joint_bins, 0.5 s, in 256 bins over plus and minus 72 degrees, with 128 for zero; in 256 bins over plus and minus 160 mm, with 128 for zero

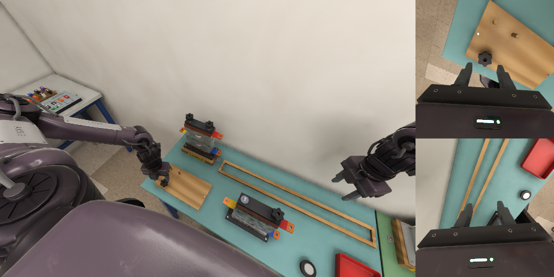R joints 112 42 -127 93 -67 15 19, 519 -259 265, 0 0 -100, -87 -50 0, 52. L joints 81 82 -125 111 -48 -15 -43, 304 390 83, 0 0 -100, 40 -91 0, 52. Torso joints 873. Base. Camera 123 38 779, 56 31 -77, 48 -88 0

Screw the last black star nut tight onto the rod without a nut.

128 128 128 128 128 128 128 120 119 119 126 119 139 129 134 120 128 128 128 128
